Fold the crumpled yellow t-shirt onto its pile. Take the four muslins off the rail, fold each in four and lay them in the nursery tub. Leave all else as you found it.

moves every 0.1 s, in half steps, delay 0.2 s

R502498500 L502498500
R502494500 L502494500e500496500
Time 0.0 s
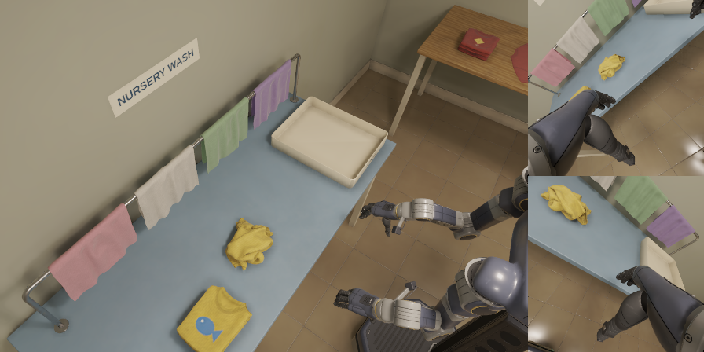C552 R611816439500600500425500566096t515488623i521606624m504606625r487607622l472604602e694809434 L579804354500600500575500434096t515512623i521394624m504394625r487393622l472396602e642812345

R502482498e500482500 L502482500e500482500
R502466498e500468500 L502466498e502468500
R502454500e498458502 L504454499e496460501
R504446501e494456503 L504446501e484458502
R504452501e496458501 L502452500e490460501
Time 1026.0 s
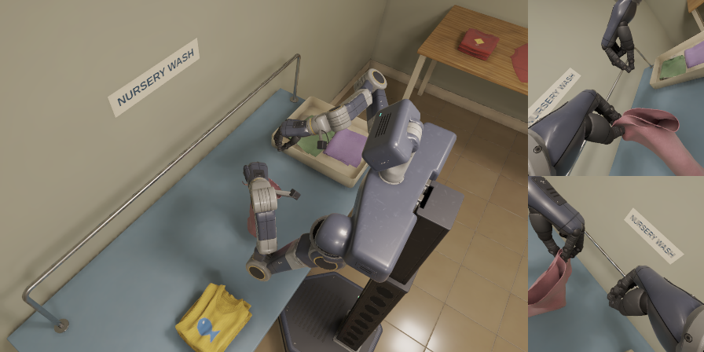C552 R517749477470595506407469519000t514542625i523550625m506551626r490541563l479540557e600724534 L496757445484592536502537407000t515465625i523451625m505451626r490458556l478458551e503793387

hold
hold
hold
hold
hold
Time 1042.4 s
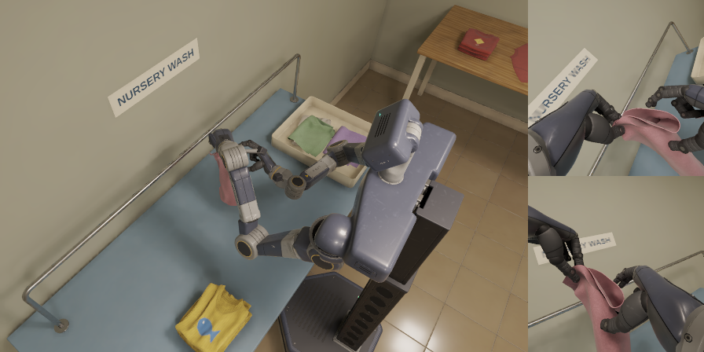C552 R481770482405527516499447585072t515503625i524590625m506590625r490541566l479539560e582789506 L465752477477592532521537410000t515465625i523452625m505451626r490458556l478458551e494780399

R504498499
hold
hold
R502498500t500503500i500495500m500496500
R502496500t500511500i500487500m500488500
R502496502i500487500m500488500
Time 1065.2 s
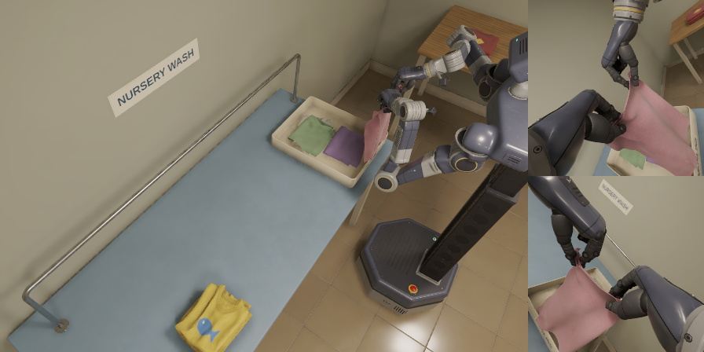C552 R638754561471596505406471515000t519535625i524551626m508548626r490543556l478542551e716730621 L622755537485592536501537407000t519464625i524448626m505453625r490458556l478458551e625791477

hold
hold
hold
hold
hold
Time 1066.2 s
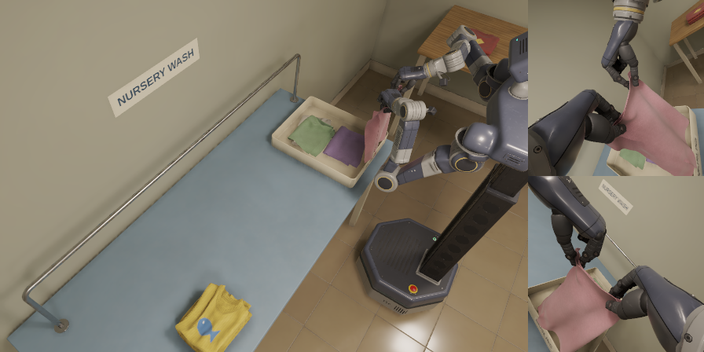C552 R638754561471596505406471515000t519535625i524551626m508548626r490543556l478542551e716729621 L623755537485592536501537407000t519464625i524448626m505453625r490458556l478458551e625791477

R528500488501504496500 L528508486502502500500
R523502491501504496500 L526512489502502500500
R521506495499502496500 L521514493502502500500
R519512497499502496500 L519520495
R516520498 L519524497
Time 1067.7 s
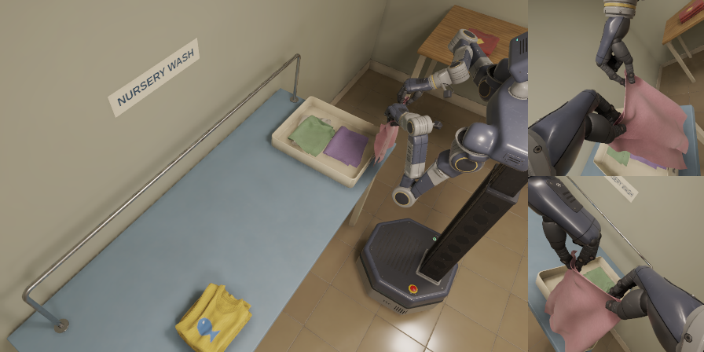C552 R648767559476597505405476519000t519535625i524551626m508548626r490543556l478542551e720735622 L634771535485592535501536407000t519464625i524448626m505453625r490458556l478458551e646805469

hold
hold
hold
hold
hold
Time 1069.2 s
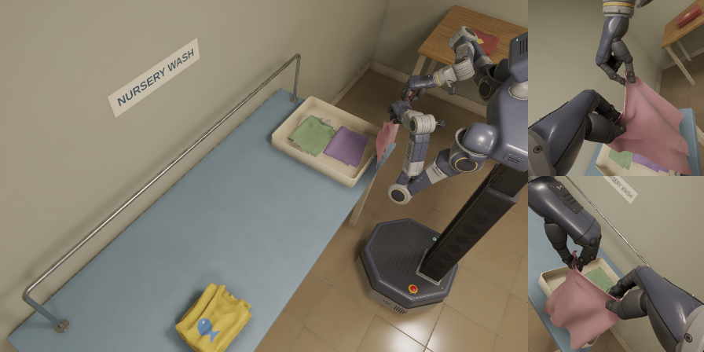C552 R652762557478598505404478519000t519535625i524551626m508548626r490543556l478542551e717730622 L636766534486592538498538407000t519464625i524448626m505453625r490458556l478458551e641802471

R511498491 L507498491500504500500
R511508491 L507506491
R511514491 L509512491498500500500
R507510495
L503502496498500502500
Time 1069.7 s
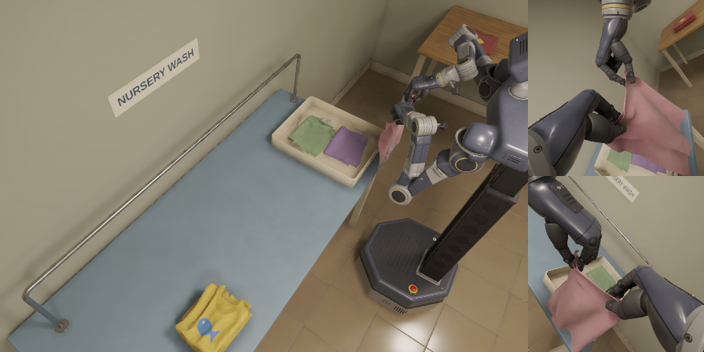C552 R654763555479598504404479520000t519535625i524551626m508548626r490543556l478542551e716729621 L638767532487592538496538408000t519464625i524448626m505453625r490458556l478458551e642803470

hold
hold
hold
hold
hold
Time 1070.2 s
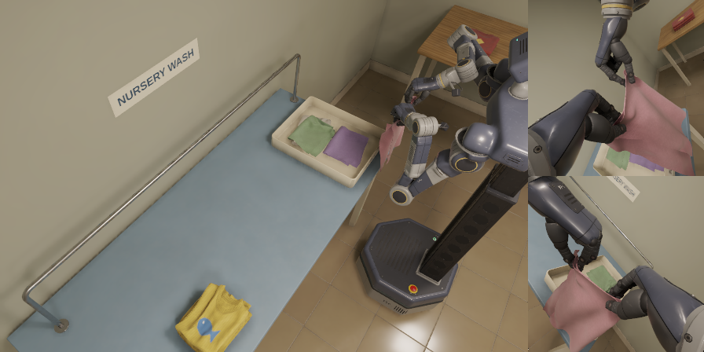C552 R654763555479598504404479520000t519535625i524551626m508548626r490543556l478542551e716729621 L638768532487592537496537407000t519464625i524448626m505453625r490458556l478458551e642803470

hold
hold
hold
hold
hold
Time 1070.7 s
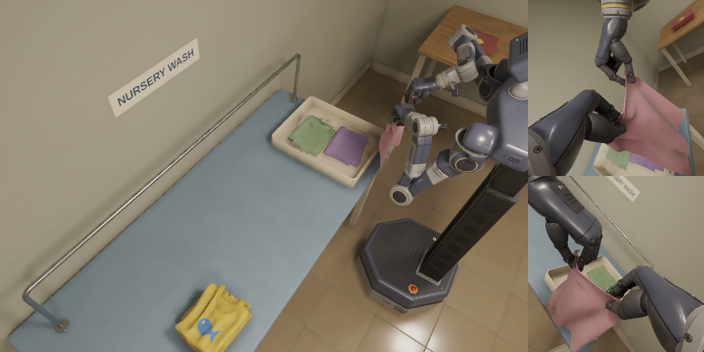C552 R654763555479598504404479520000t519535625i524551626m508548626r490543556l478542551e716729621 L639768532487592537496537407000t519464625i524448626m505453625r490458556l478458551e642803470

hold
hold
hold
hold
hold
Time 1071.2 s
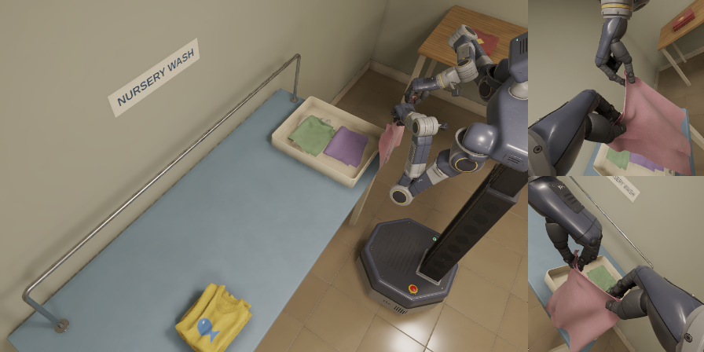C552 R654763555479598504404479520000t519535625i524551626m508548626r490543556l478542551e716729621 L639768532487592537496537407000t519464625i524448626m505453625r490458556l478458551e642803470

hold
hold
hold
R500512500 L498510498
R500524500 L496520499
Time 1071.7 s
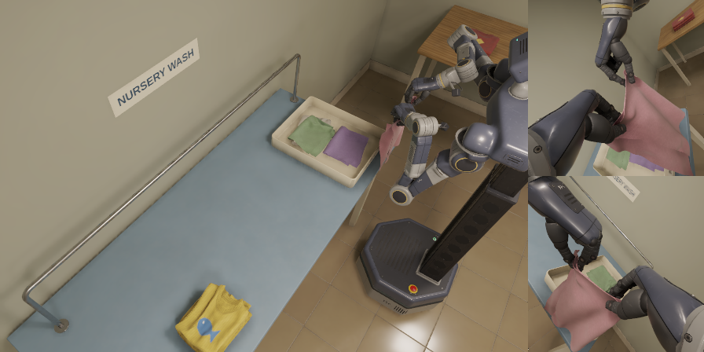C552 R654763555479598504404479520000t519535625i524551626m508548626r490543556l478542551e716729621 L639768532487592537496537407000t519464625i524448626m505453625r490458556l478458551e642803470

R498526502 L496522499500498500500
R495524503502500502500 L496520501
R495520503 L494518501500498500500
R493516505502498502500 L490514503500496500500
R484512510 L485512508498496502500
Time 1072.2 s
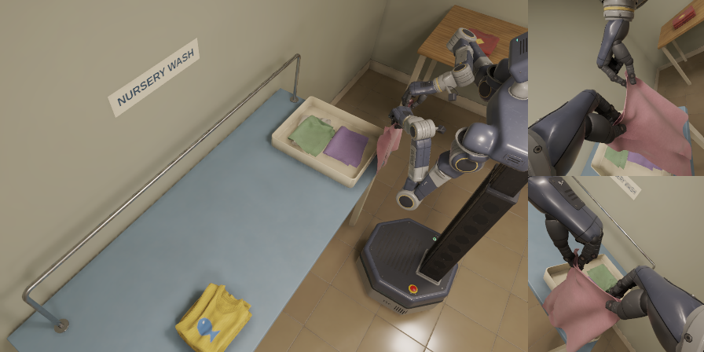C552 R653770556479598505404478519000t519535625i524551626m508548626r490543556l478542551e717734622 L637773533487592537497537407000t519464625i524448626m505453625r490458556l478458551e651807466

R480510513500500502500e520510503 L480510513498496502500
R475508517499500504500e518510500 L478506515498496500500
R473506518e516508500 L476506515498496500500
R473504520 L473504518498496502500
R471502522 L471504518
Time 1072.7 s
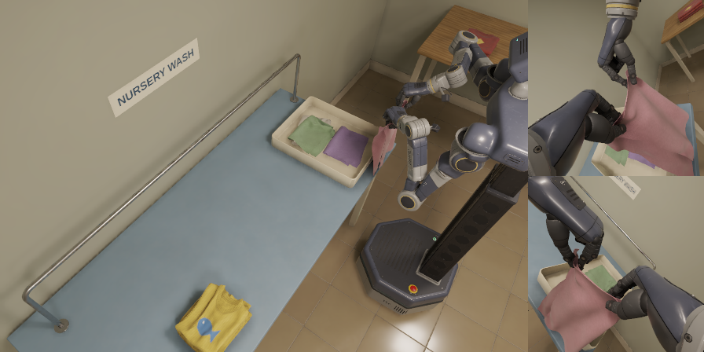C552 R647773560477597504405476519000t519535625i524551626m508548626r490543556l478542551e721736622 L632776537485593535501535407000t519464625i524448626m505453625r490458556l478458551e651807466

R469504522 L469504518498498500500
R467506522 L467504520498496500500
R467508522 L467506520498496500500
R467510522 L469510520498498500500
R467512522500500498500e494502499 L467512520498496500500
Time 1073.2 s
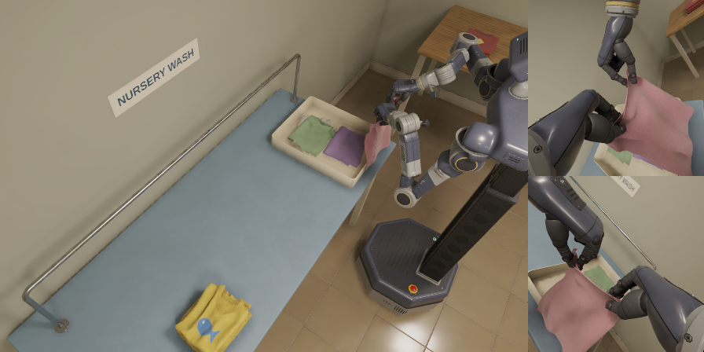C552 R638774566477597504405476519000t519535625i524551626m508548626r490543556l478542551e723739622 L623777543485593532504533406000t519464625i524448626m505453625r490458556l478458551e646805469

R467514522e488500496 L467514520498496498500
R467516520e492504499 L467516520496496497500
R467518520500500500500e492508499 L467518518
R469518522e490510497 L469518518498496502500
R469518522502502498500 L469518518498496502500
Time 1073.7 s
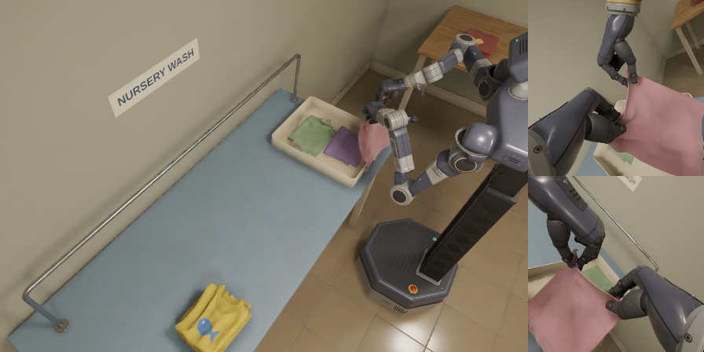C552 R629779572478598504404478519000t519535625i524551626m508548626r490543556l478542551e720740622 L614782549486595529507530405000t519464625i524448626m505453625r490458556l478458551e643804471

R469518520 L471518518498496500500
R469520520500502500500 L469520518498496500500
R469520520 L469520518498498500500
R469520520500500500500 L471520518498498500500
R471520520500500498500 L471520518498498500500
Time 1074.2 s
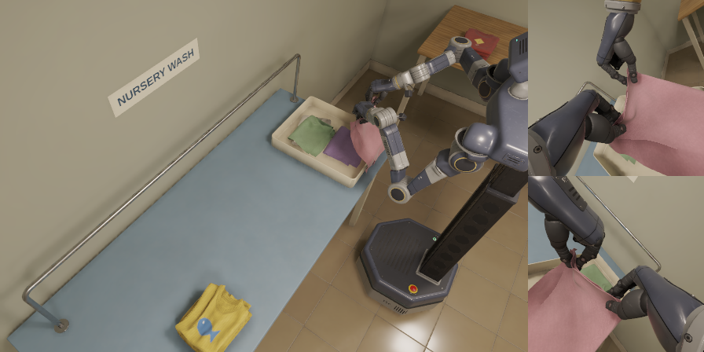C552 R620784578480598504404479521000t519535625i524551626m508548626r490543556l478542551e717743621 L606788554485595526511528405000t519464625i524448626m505453625r490458556l478458551e641803472

R471522520e484504496 L469520518498498500500
R471522518e484504496 L470522516
R471520518500500500500 L472522516500498500500
R471520518 L472520516500498500500
R473520517 L472518514500498500500
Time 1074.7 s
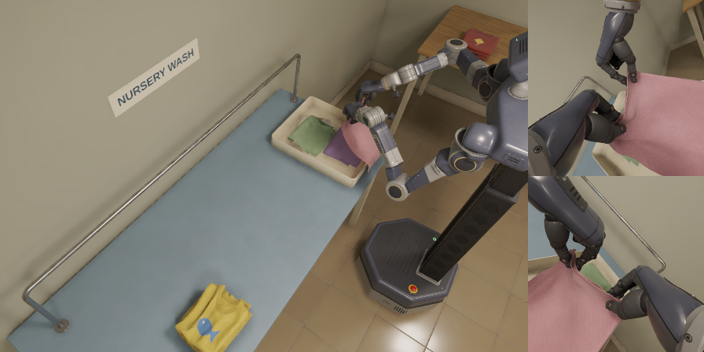C552 R611791584481598504404481521000t519535625i524551626m508548626r490543556l478542551e713745620 L598794560486596524513526404000t519464625i524448626m505453625r490458556l478458551e639801474

R484512510 L483512508
R495502503
L502498498500500500500
hold
R502498498500500498500
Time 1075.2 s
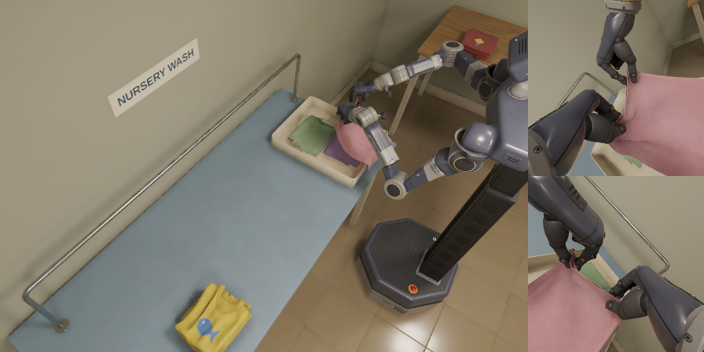C552 R607794587481598504404481521000t519535625i524551626m508548626r490543556l478542551e711747619 L594797562486596524513526404000t519464625i524448626m505453625r490458556l478458551e638800474

hold
hold
hold
hold
R493506505 L492508503
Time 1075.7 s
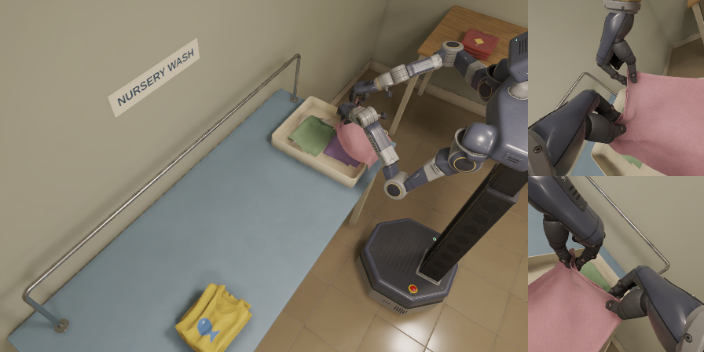C552 R607794586482598504404481521000t519535625i524551626m508548626r490543556l478542551e711747619 L594797562486596524514526404000t519464625i524448626m505453625r490458556l478458551e637800475

R484516512 L482516512498498500500
R478520515 L478520515
R477518517e488502496 L480518513
R479516517 L480516513
R480514515 L480516513500498500500
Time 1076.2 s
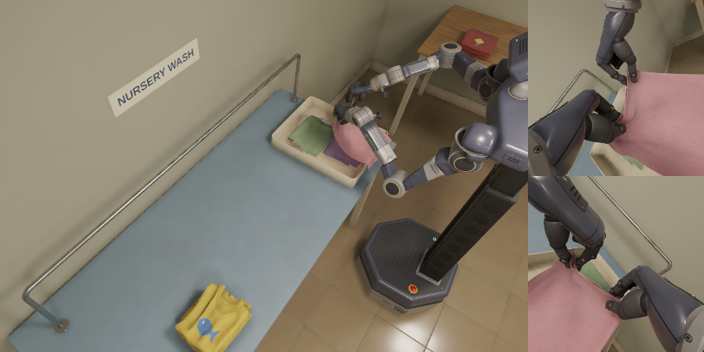C552 R603798590482598504404482521000t519535625i524551626m508548626r490543556l478542551e708748618 L589801565486596523514525404000t519464625i524448626m505453625r490458556l478458551e636799476

R480516515 L478516513
R478516515 L478516513
R478514515 L478514513500500502500
R477514517 L480512513
R477512517e483498494 L480512513
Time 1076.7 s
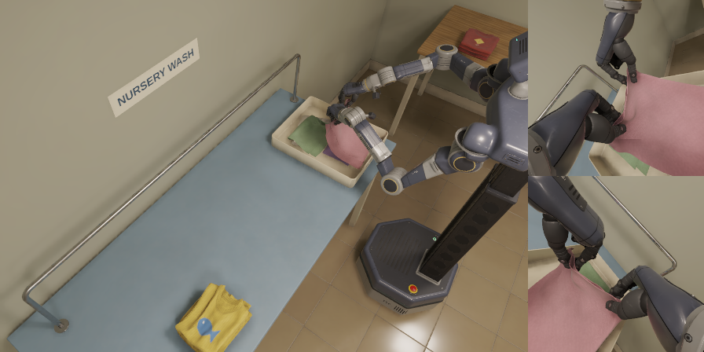C552 R596803594482598504404482521000t519535625i524551626m508548626r490543556l478542551e704750617 L583805570486596522515524404000t519464625i524448626m505453625r490458556l478458551e633797478

R477512517 L478512513500500500500
R475510517 L478510513
R478510515 L478510513
R486504510 L487506506
hold
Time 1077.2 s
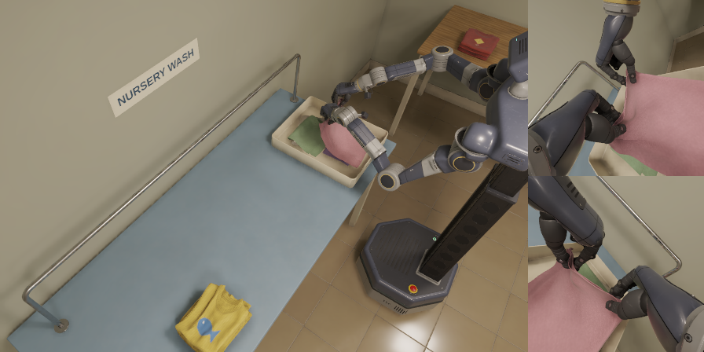C552 R589806599482598504404482521000t519535625i524551626m508548626r490543556l478542551e699751614 L577809574486596522515524404000t519464625i524448626m505453625r490458556l478458551e630794481

hold
R504498499
hold
hold
hold
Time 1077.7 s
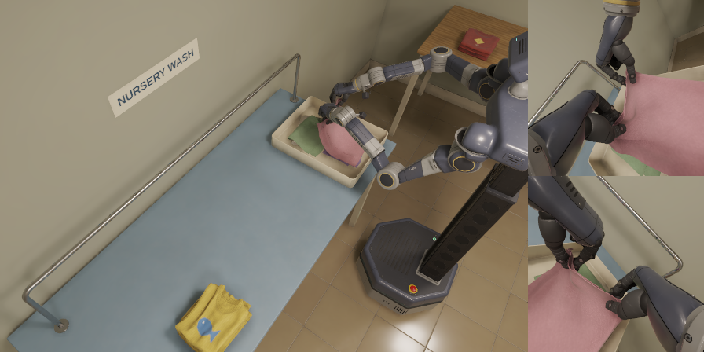C552 R589807600482598504404481521000t519535625i524551626m508548626r490543556l478542551e699751614 L577809574486596522516524404000t519464625i524448626m505453625r490458556l478458551e630794481

R500498500 L500500500
R491502505502500502500 L492506503
R483508510 L485512508
R480514511500498502500 L483516510502500500500
R480516511 L485518508
R484518510502498502500 L489518507
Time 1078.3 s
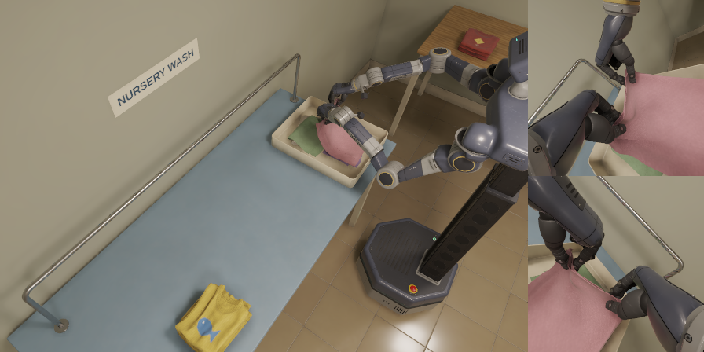C552 R586808601481598504404480520000t519535625i524551626m508548626r490543556l478542551e696752613 L574811576486596522515525404000t519464625i524448626m505453625r490458556l478458551e629792483

R489518509 L489520505502500502500
R491520507501498504500e491506493 L492522503504500503500
R493522505501496506500 L496522501504500501500
R495524505501496506500 L496524499504500501500
R497526504501496506500 L498524498504502501500
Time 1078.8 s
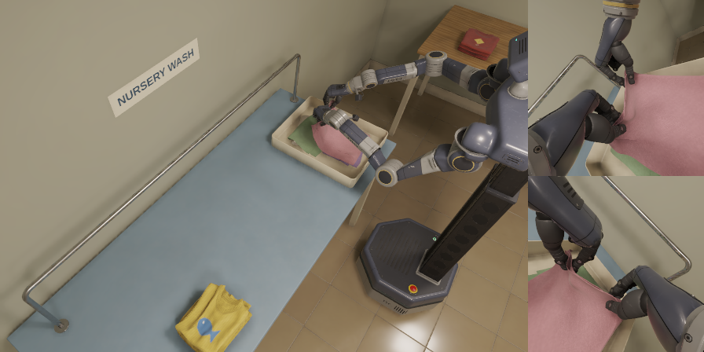C552 R581814604478598504404478518000t519535625i524551626m508548626r490543556l478542551e694755611 L571817578485596525515527405000t519464625i524448626m505453625r490458556l478458551e629792483

R500516502 L500516498
hold
hold
hold
hold
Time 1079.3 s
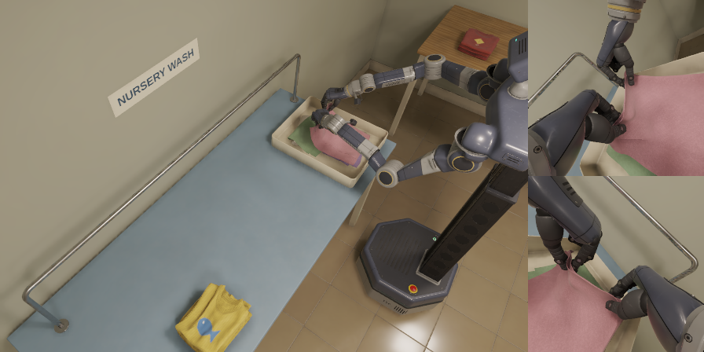C552 R580819605475597504405475516000t519535625i524551626m508548626r490543556l478542551e694758610 L570821579485595527515529405000t519464625i524448626m505453625r490458556l478458551e629793483

R513482492502498502500 L511484491502500502500
R526464485501496504500 L522470485504500503500
R532458484501496504500 L527468482504502501500
R533462482501496504500 L527470482504502501500
R533470482499494504500 L527476482
R531478480499494504500e531496512 L527486480502502500500
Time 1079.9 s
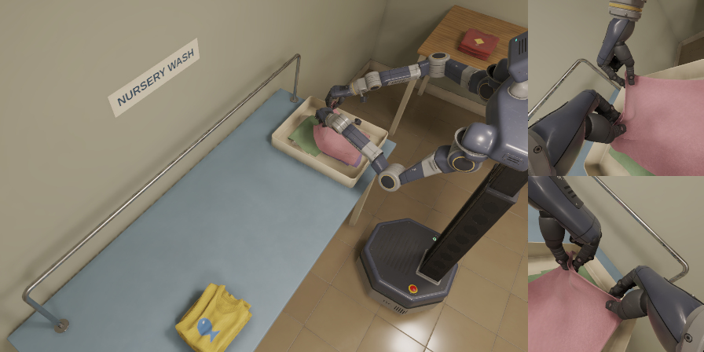C552 R586811602472596504405471512000t519535625i524551626m508548626r490543556l478542551e701757614 L575814576484594530514532406000t519464625i524448626m505453625r490458556l478458551e633796480

R533486480501496504500e531502510 L527492480504502501500
R535492479501496504500e535508509 L529496478504502501500
R538498477499494506500 L532500476504502503500
R540500475499492506500 L534502476504502503500
R542502475501492506500 L534504476504500501500
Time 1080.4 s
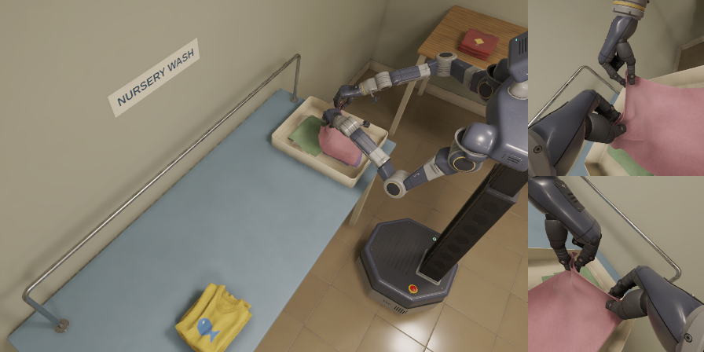C552 R594808596467594503406467508000t519536625i524551626m508548626r490543556l478542551e711759616 L583812571483593533512536407000t519464625i524448626m505453625r490458556l478458551e639801475

R542502474501494506500 L534504476506502501500
R540502473499494504500 L534506476
R538504475499492504500 L532508476504502503500
R536510477499492506500 L529512478506502503500
R536516477499492506500 L529516478506502501500
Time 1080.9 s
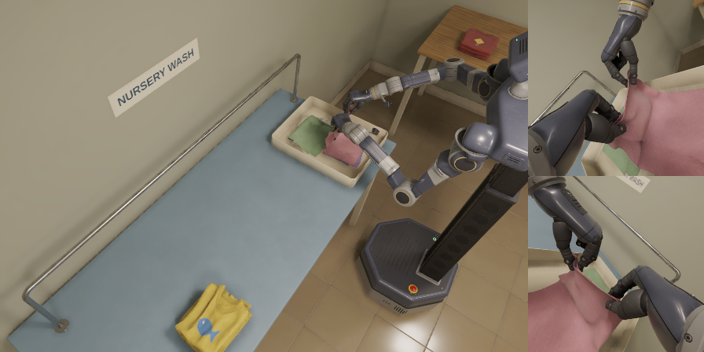C552 R604810590462593501408462501000t519536625i524551626m508548626r490543556l478542551e722766616 L592814565482591538511540409000t519464625i524448626m505453625r490458556l478458551e649806469

R536520477499492506500 L527520480504502501500
R533524478501494506500 L527522480504502503500
R531524480501494506500 L527524480506502503500
R529526480499492506500 L525526481506502501500
R529528482499492506500 L523526481506502501500
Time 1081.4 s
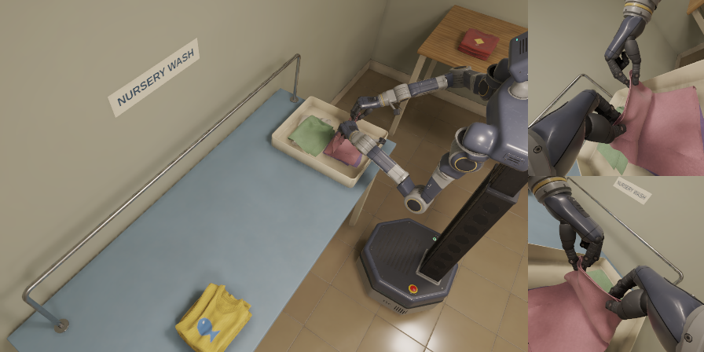C552 R613816584456590498410456495000t519536625i524551626m508548626r490543556l478542551e733774612 L599820560481589543509545411000t519464625i524448626m505453625r490458556l478458551e660809463

R527530483499494506500 L523528483
R525532483499494506500 L522532485504500503500
R522534485499492506500 L520532485506502503500
R520536487499494504500 L518532486
R517536490500496502500 L514534488504500501500
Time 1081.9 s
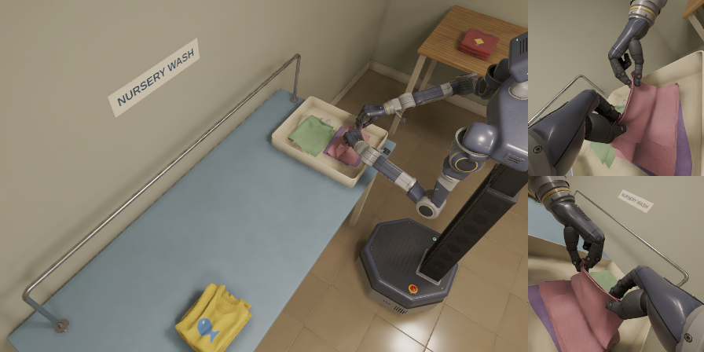C552 R620824580451587495413451490000t519536625i524551626m508548626r490543556l478542551e741779607 L605828556481586547507549413000t519464625i524448626m505453625r490458556l478458551e671810459

R514538490499496504500 L512536489
R513538492499496504500 L509532491502502500500
R509522495 L505518495
hold
L500500498
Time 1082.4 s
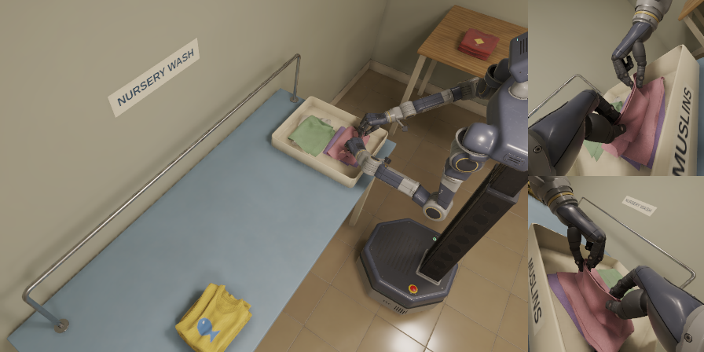C552 R623834577449586493415448487000t519536625i524551626m508548626r490543556l478542551e744783604 L608837554481585549506551414000t519464625i524448626m505453625r490458556l478458551e675810457

hold
R502500498
R507500495500500502500 L507498495502500500500
R513500492499502504500 L512498489504498501500
R516500490499502504500 L512498488506498501500
R516500490499502504500 L512496488506500503500
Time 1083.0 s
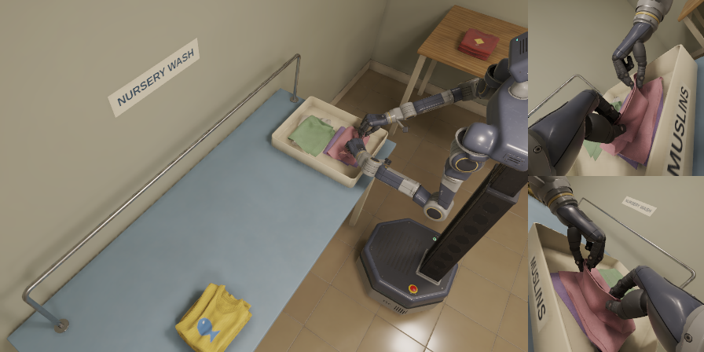C552 R624834577448585493416447488000t519536625i524551626m508548626r490543556l478542551e746784602 L609837553480584550507552415000t519464625i524448626m505453625r490458556l478458551e677810456

R514500490499504504500 L512498489504500503500
R514500490499504504500 L512498489504500501500
R509500493
hold
hold
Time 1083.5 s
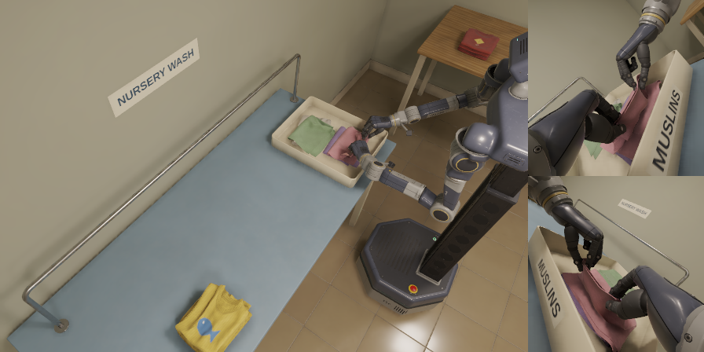C552 R627834575445583494417444491000t519536625i524551626m508548626r490543556l478542551e751788596 L612836551479582553506555417000t519464625i524448626m505453625r490458556l478458551e682809455

hold
R502496498i497489496 L503496496t497482494m500506496r500499500
R504492499t497510496i499497499m498500498r500499502l500499501 L503494494t497491497i500503499m501497499r500500502l500501501
R506492499t496493499i501515501m500516500r500499504l501497503 L501494494t496509499i501485501m502480501r500501503l501501503
R506492499t496481499i500525500m500528501r500497507l501498505 L501494494t496521499i501475500m501472501r500502507l501502507
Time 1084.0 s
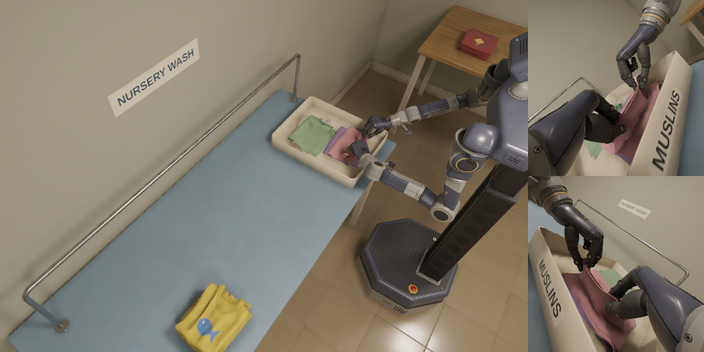C552 R628834575445583494417445490000t519535625i525551626m508549625r490543556l478542551e751788596 L612836551479582553506555417000t519464625i524448626m506452625r490457557l478458551e682809455

R504492499t497477500i499526499m499523500r500498507 L503492494t497523500i499475499m500478500r500501505l500501504
R502494498t499485499m499516499l500500502 L503492496t499515500i499484498m499485499
R504494499t500494499i499506499l500500502 L501494496t500505500i499494499m500493499r500500502l500500502
R504492499t500499500r500500502 L501494496t500501500r500500502
R504492499l500500502 L503494494r500500502
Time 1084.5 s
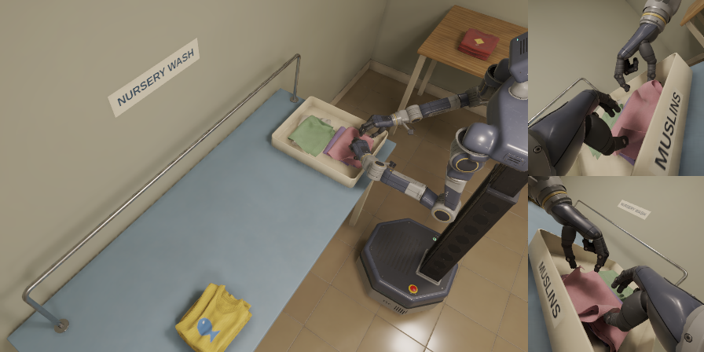C552 R629832575445583494417445490049t515515624i524579626m507578625r490540565l478540557e752787597 L612834550479582553506555417050t515486625i524421625m506421625r490459563l478460557e682809455

R504494501l500500502 L503494494r500500502l501500501
hold
Lr500501501
Ll500501501
Rl501499500
R500496498t500496500i500504500m500504500 L500494498t500504500i500496500m500496500
R500480500500500498500t500487500i500513500m500513500 L499480496498500500500t500513500i500487500m500488500
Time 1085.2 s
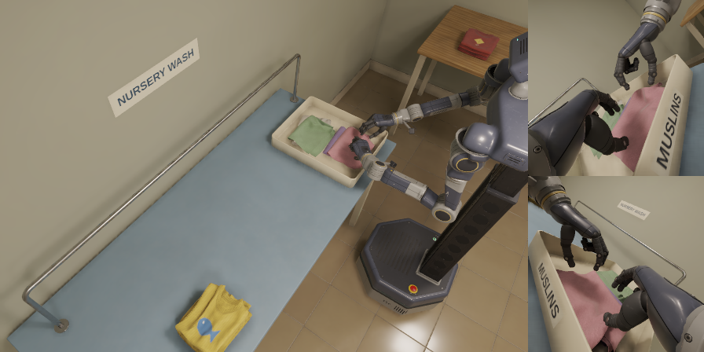C552 R629831575445583494417445490050t515514624i524579625m507579625r490540566l478539559e753786597 L612833550480582553506555417050t515486625i524421625m507420625r490460566l479461560e683809455

R500464502501500494500t500484500i500516500m500516500 L495466495496500499500t500516500i500484500m500485500
R501456504501500490500 L493458493494500499500
R501454506501500490500 L493454493494500499500
R501454506501500492500 L491452491494500499500i500499500
R501452506501500492500 L489452488494502499500
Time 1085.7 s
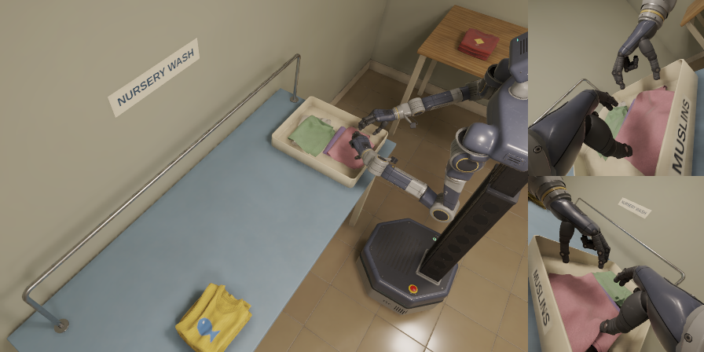C552 R629823577450587494414450490082t515498624i524596625m507596625r490540566l479539559e751780604 L611824548480584550506552415083t515502625i524404625m507405625r490460566l478461560e680810456

R501450508503500492500e482446542 L488450486494502499500
R501450510503500490500e480442540 L486448486492500499500
R502448512503502490500e483442534 L484444484490500499500
R504446513503502492500e485436532 L482442481492500499500
R506444515503502492500 L481442479492500499500
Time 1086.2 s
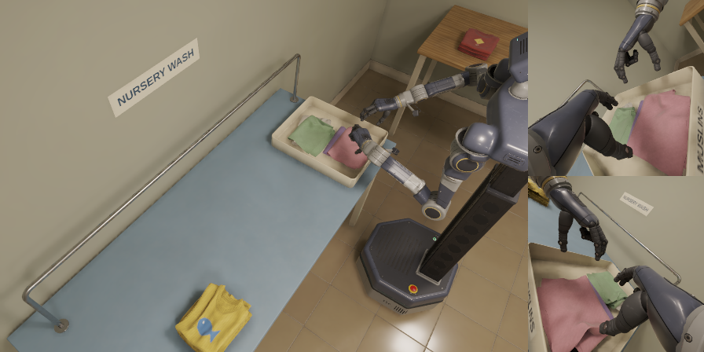C552 R630809580458591496410458490083t515498624i524596625m507596625r490540566l479539559e747765614 L607810545481588544506545411083t515503625i524404626m507404625r490460566l478461560e671810459

R506442517503502490500 L479442477490502499500
R505442521503502490500 L475440474490502499500
R507440521503502492500 L474438472492500499500
R509440523503502492500 L474434470492500499500
R509442521501502492500 L476438470492500499500
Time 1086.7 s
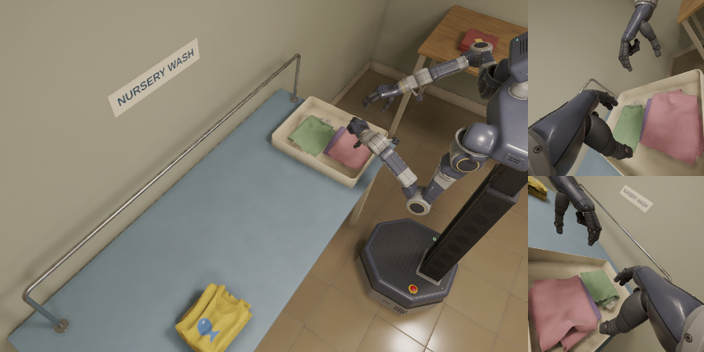C552 R631793586465594500407466490083t515498624i524596625m507596625r490540566l479539559e744742621 L600794538482591536506538408083t515503625i524404626m507404625r490460566l478461560e655808464

R505462511 L485462480
R502488502500500498500
hold
L502498500
hold
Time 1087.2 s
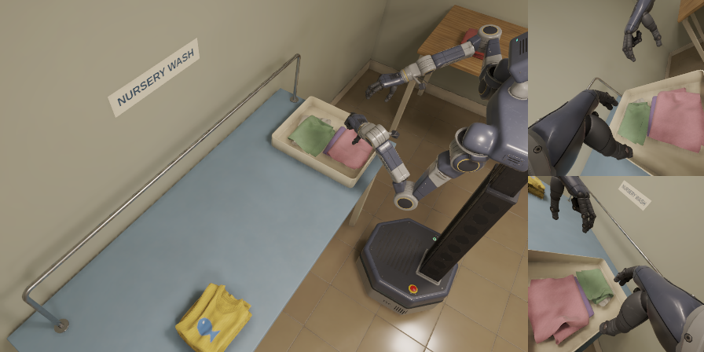C552 R632785589469595501405469491083t515498624i524596625m507596625r490540566l479539559e744728621 L596786534483593533507535406083t515503625i524404626m507404625r490460566l478461560e645805466

L502500498
hold
L502500498
hold
hold
Re504514503
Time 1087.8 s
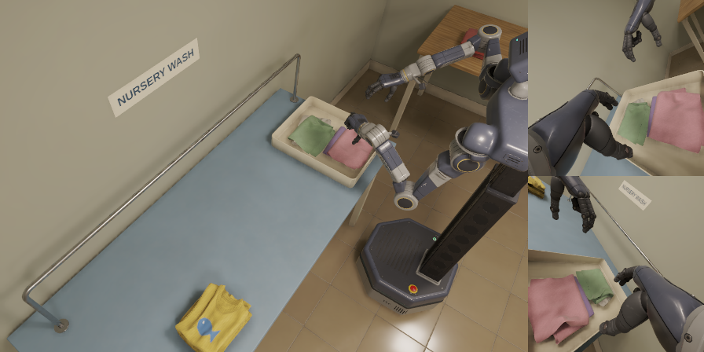C552 R632786589469595501405469491083t515498624i524596625m507596625r490540566l479539559e744728621 L597786534483593533507534406083t515503625i524404626m507404625r490460566l478461560e645805466

Re506546501 Le495496495
Re512570500
Re509580495 L500500498500500500500
Re501582490
Re500582486
